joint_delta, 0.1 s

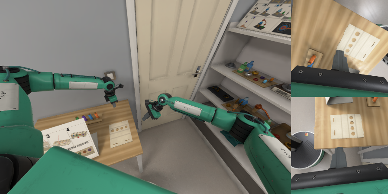R joints 70 11 -91 82 -78 59 -70, 513 152 208, -30 54 -79, 76 63 14, 0. L joints 99 61 -123 100 90 -65 -2, 557 409 211, -1 1 -100, -64 -77 0, 0. Torso joints 819. Base. Camera 136 26 794, 69 21 -69, 29 -96 0

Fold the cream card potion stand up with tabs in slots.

R449480494486482426554500 L450476501474480547450501 T496 B500500500
